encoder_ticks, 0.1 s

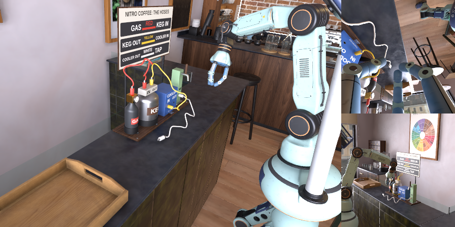R joints 26 4 101 -155 -77 13, 390 -86 1149, 3 38 -93, -69 68 25, 20, tips 0 -34 147, 9 5 147, -8 4 147. Torso joints 274. Base. Camera 100 996 1538, 37 -81 -46, -88 -46 9
2346,2099,3196,282,1168,2196,20,0,-34,147,9,5,147,-8,4,147,274,0,0,2048

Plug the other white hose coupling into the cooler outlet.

2228,2073,3227,231,1209,2201,20,0,-34,146,8,5,147,-8,5,147,274,0,0,2048
